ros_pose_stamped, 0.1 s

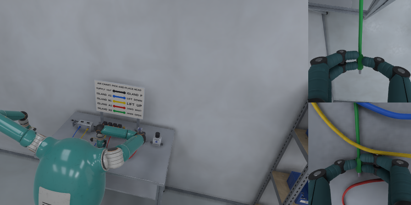R 356 -14 2, -1 1 -100, 100 5 -1, 6, tips 0 -13 130, 12 9 131, -12 11 131. L 315 580 19, -1 1 -100, -100 -6 1, 5, tips 0 12 130, 12 -9 132, -12 -10 131. Base. Camera -813 -580 1258, 84 13 -52, 20 -98 8
right_pose: {position: {x: 0.3558, y: -0.0141, z: 0.0023}, orientation: {x: -0.688, y: -0.725, z: 0.001, w: 0.006}}
right_gripper: {position: 0.0060}
right_thumb: {thumb_x: 0.0000, thumb_y: -0.0134, thumb_z: 0.1296}
right_index: {index_x: 0.0115, index_y: 0.0088, index_z: 0.1314}
right_middle: {middle_x: -0.0115, middle_y: 0.0106, middle_z: 0.1309}
left_pose: {position: {x: 0.3153, y: 0.5804, z: 0.0187}, orientation: {x: -0.727, y: 0.687, z: 0.005, w: 0.000}}
left_gripper: {position: 0.0050}
left_thumb: {thumb_x: 0.0000, thumb_y: 0.0125, thumb_z: 0.1297}
left_index: {index_x: 0.0115, index_y: -0.0094, index_z: 0.1315}
left_middle: {middle_x: -0.0115, middle_y: -0.0098, middle_z: 0.1312}
base: {forward: 0.0000, left: 0.0000, turn_left: 0.000}

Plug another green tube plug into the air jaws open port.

right_pose: {position: {x: 0.3494, y: -0.0145, z: 0.0125}, orientation: {x: -0.688, y: -0.726, z: 0.001, w: 0.006}}
right_gripper: {position: 0.0000}
right_thumb: {thumb_x: 0.0000, thumb_y: -0.0097, thumb_z: 0.1281}
right_index: {index_x: 0.0115, index_y: 0.0051, index_z: 0.1297}
right_middle: {middle_x: -0.0115, middle_y: 0.0069, middle_z: 0.1294}
left_pose: {position: {x: 0.3098, y: 0.5801, z: 0.0217}, orientation: {x: -0.725, y: 0.688, z: 0.003, w: -0.001}}
left_gripper: {position: 0.0000}
left_thumb: {thumb_x: 0.0000, thumb_y: -0.0014, thumb_z: 0.1207}
left_index: {index_x: 0.0115, index_y: 0.0021, index_z: 0.1248}
left_middle: {middle_x: -0.0115, middle_y: 0.0017, middle_z: 0.1246}
base: {forward: 0.0002, left: 0.0000, turn_left: 0.000}
